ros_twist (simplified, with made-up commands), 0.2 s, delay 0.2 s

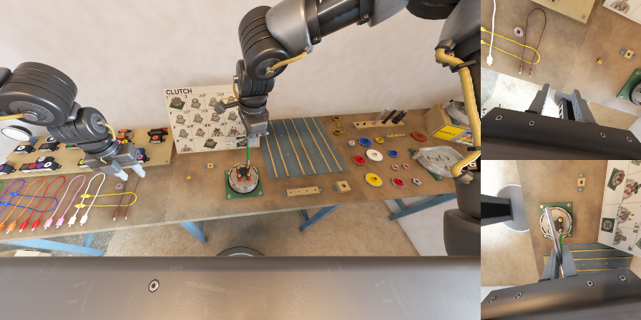R 477 -31 250, 0 0 -100, 96 28 0, 8. L 386 346 193, 0 0 -100, 22 -98 0, 43. Base. Head 0 54. Camera 124 0 639, 58 0 -81, 0 -100 0

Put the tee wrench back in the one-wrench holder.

right_twist: {linear: {x: -0.035, y: -0.212, z: -0.023}, angular: {x: 0.07, y: -0.09, z: -0.85}}
right_gripper: {position: 0.000}
left_twist: {linear: {x: 0.000, y: 0.000, z: 0.000}, angular: {x: 0.00, y: 0.00, z: 0.00}}
left_gripper: {position: 0.043}
cmd_vel: {linear: {x: 0.000, y: 0.000}, angular: {z: 0.00}}
head: {pan: 0.00, tilt: 0.00}
